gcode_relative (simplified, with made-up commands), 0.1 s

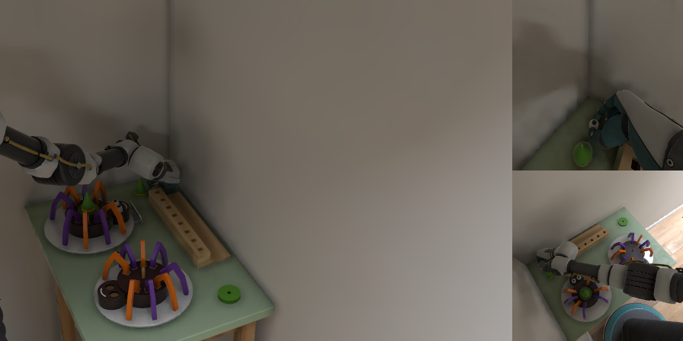R 635 -373 22, 31 40 -87, 78 -62 -1, 7, tips 15 32 124, 16 63 126, 7 43 74, -10 40 66, -21 39 60. Base. Camera -977 -865 1156, 84 10 -54, 16 -98 7

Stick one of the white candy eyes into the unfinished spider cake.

G91 G1 X0.0 Y0.0 Z0.0 A0.0 B0.0 C0.0 S1.9
M100 (thumb) 0.5 2.3 -1.0
M100 (index) 0.5 -1.9 -1.4
M100 (middle) 0.4 0.0 -1.4
M100 (ring) 0.0 0.1 -1.2
